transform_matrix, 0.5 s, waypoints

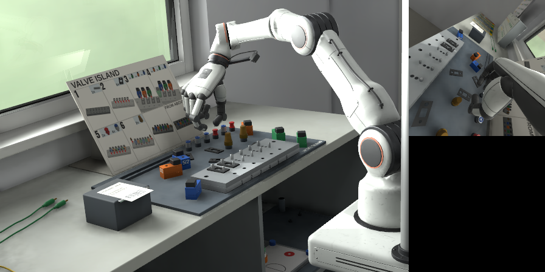R 678 -102 78, 0 1 -100, 6 100 1, 17, tips 24 39 154, 24 94 157, 9 62 105, -14 57 93, -30 55 84. Base. Camera -564 1422 656, 61 -74 -29, -78 -62 -8
matrix: -0.998 0.064 0.003 0.678 0.064 0.998 0.010 -0.102 -0.002 0.010 -1.000 0.078; gripper: 0.017; thumb: 0.024 0.039 0.154; index: 0.024 0.094 0.157; middle: 0.009 0.062 0.105; ring: -0.014 0.057 0.093; little: -0.030 0.055 0.084
base: 0.000 0.000 0.000

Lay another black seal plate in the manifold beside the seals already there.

matrix: -0.998 0.064 0.003 0.672 0.064 0.998 0.010 -0.101 -0.002 0.010 -1.000 0.005; ring: -0.014 0.057 0.094
